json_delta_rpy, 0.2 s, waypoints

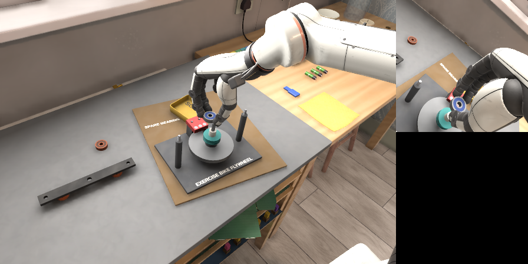R 565 154 161, 0 1 -100, 98 21 1, 24, tips 22 45 176, 34 91 178, 9 90 177, -15 61 79, -31 59 72. Base. Camera 125 488 641, 59 -40 -70, -50 -86 7

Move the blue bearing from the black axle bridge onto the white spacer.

{"arm": {"position": {"x": -1.4, "y": -13.7, "z": -8.3}, "rotation": {"roll": -0.5, "pitch": 0.2, "yaw": 0.0}, "grip": 0.07, "thumb": {"thumb_x": 1.0, "thumb_y": 13.4, "thumb_z": -3.6}, "index": {"index_x": -1.2, "index_y": -6.4, "index_z": -1.8}, "middle": {"middle_x": -0.2, "middle_y": -6.8, "middle_z": -2.5}, "ring": {"ring_x": -0.4, "ring_y": 0.5, "ring_z": -0.4}, "little": {"little_x": 1.1, "little_y": -1.0, "little_z": 0.5}}, "base": {"forward": 0.4, "left": 0.5, "turn_left": 0.0}}
